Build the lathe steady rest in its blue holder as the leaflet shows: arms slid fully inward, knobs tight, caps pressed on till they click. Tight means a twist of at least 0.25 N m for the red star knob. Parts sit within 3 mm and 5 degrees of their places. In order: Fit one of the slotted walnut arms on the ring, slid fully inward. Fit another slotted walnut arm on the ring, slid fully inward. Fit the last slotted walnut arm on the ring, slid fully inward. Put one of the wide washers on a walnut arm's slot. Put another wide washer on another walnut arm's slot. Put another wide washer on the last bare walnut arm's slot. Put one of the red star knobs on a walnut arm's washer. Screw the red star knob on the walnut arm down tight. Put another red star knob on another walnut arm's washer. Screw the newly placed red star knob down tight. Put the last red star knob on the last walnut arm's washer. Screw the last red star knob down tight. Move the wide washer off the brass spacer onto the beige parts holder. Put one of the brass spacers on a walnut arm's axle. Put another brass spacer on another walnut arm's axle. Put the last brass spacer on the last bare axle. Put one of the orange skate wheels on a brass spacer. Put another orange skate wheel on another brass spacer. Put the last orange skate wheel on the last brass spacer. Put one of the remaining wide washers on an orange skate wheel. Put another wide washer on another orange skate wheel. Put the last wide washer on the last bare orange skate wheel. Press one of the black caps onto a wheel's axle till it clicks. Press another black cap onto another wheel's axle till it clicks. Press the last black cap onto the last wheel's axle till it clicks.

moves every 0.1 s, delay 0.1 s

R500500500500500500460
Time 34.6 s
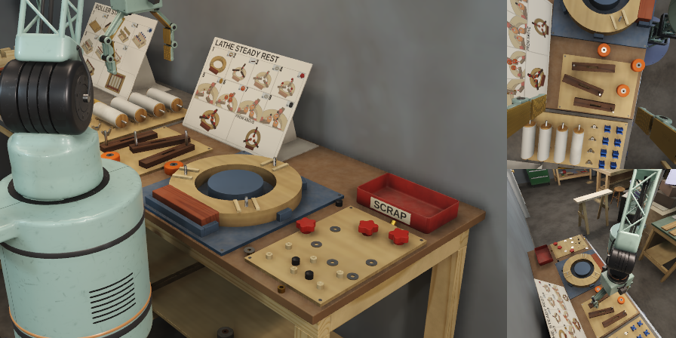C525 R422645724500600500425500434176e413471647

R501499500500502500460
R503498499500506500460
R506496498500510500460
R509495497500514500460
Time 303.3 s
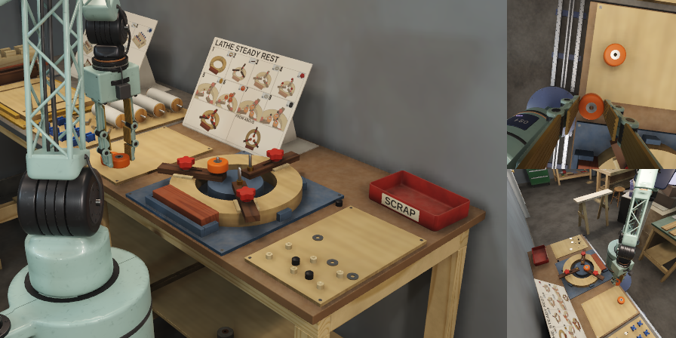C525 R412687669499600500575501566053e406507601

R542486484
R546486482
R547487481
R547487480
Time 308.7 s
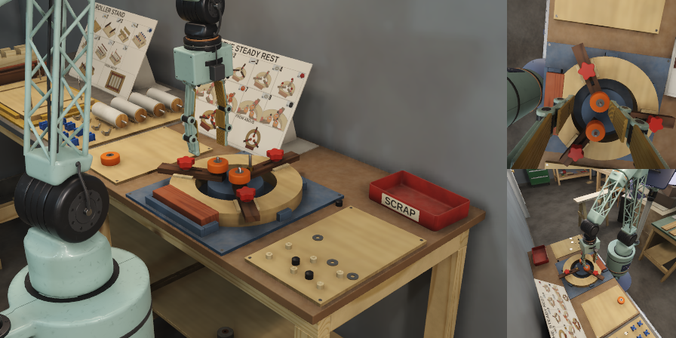C525 R469671652502600498575499566076e419505584

R456509528
R456509528
R456509528
R457509528
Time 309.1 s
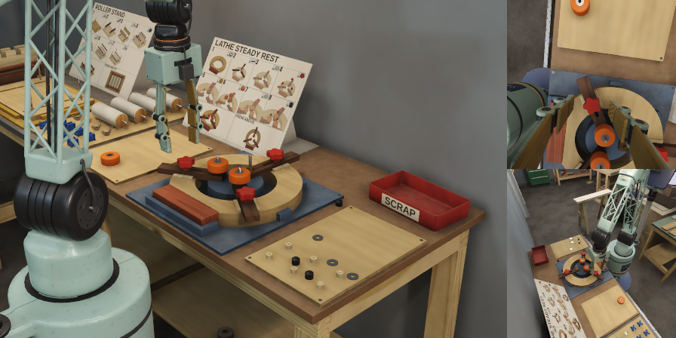C525 R450674664503600498575499566076e416505590

R456510528
R456510528
R456509529
R456509529
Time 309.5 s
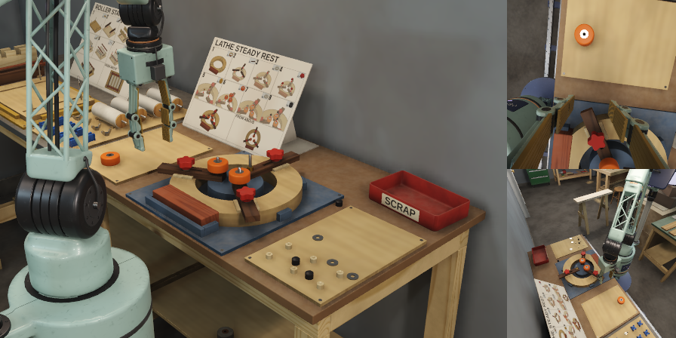C525 R432678677502600498575499566076e412507599

R456510528
R457509527
R460508526
R467508521
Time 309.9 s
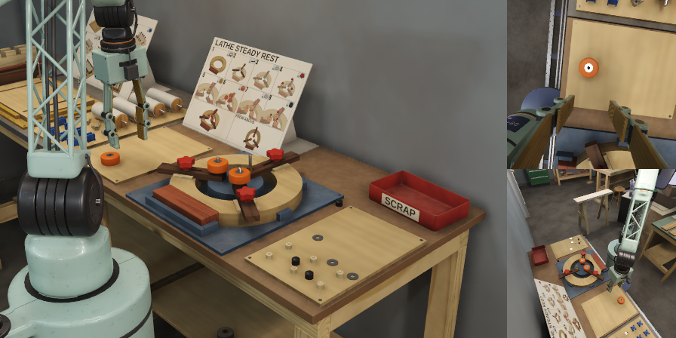C525 R411682690502600499575499566076e405511613

R476506515
R486503508
R494501504
hold
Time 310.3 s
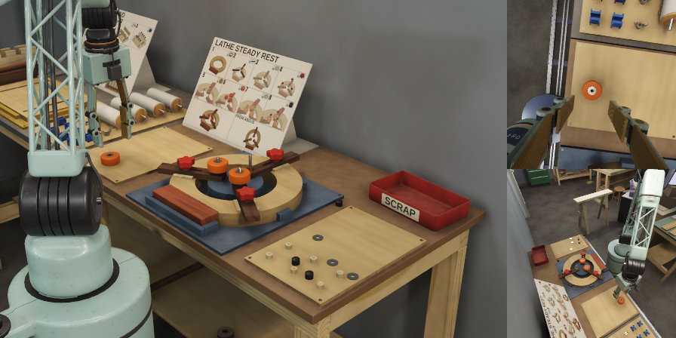C525 R402684695501600499575500566076e402512617

hold
hold
R496508504
R493515507
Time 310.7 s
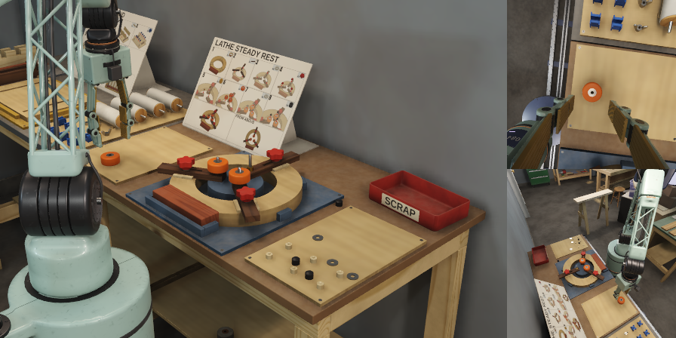C525 R402684696500600500575500566076e403512616

R493522508
R494523506
R496522505
R498518501
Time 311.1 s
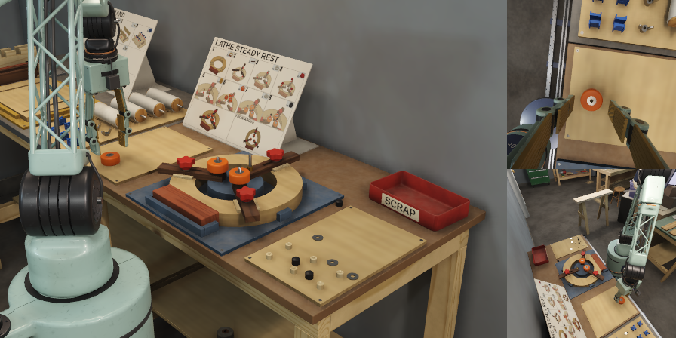C525 R399692699500600499575500566076e401516626

R500514499
R500512499
hold
R500501500
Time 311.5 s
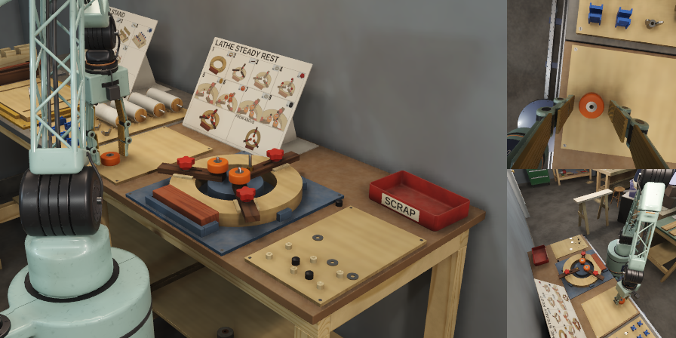C525 R399699699500600500575501566076e401518631

hold
R500500501501499500468
hold
R500500500500500500500
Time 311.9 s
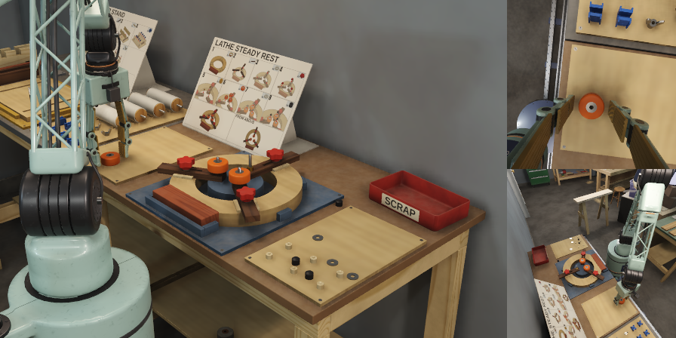C525 R399700699500600500575500567076e401518631

hold
hold
hold
hold
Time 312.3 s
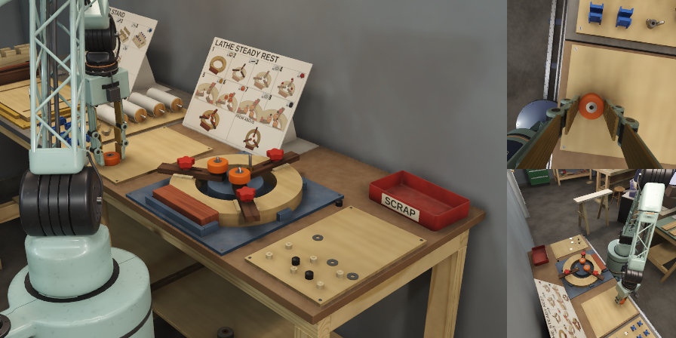C525 R399700699500600500575500567053e401518631

hold
R500494500
R500484500
R500476500
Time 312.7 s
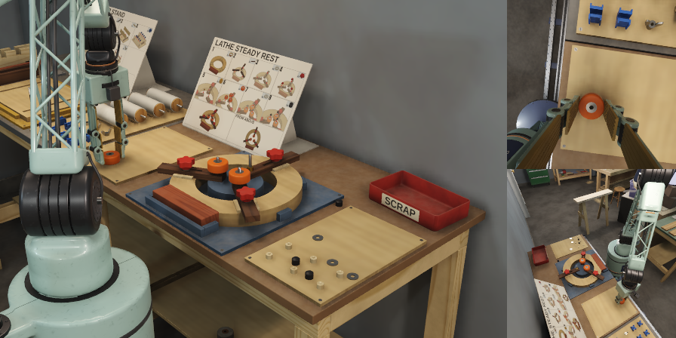C525 R399696699500600501575500567053e401517628

R500476500
R500483500
R500493500
R500499500
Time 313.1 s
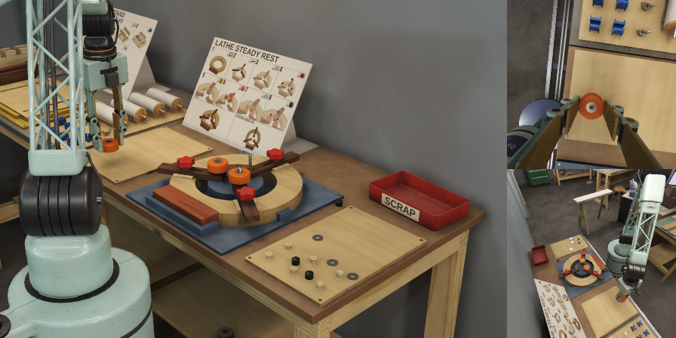C525 R399689699500600501575500567053e401514623

hold
hold
R509498496
R520495492
R533491486
